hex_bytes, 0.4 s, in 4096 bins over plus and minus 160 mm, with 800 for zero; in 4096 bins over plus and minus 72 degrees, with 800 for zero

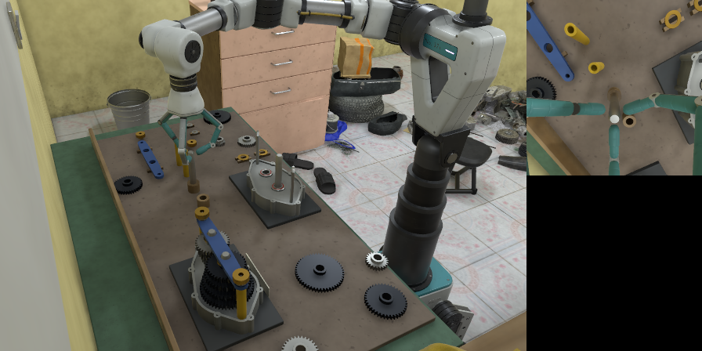R -169 617 929, 0 100 0, 84 0 -54, 28, tips 0 -21 167, 18 10 167, -18 10 167. Base. Camera 1563, 1 57 82, 100 -1 0

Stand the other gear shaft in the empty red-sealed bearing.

7FC7FE86A800800800D65800800800800800800800800800800800800
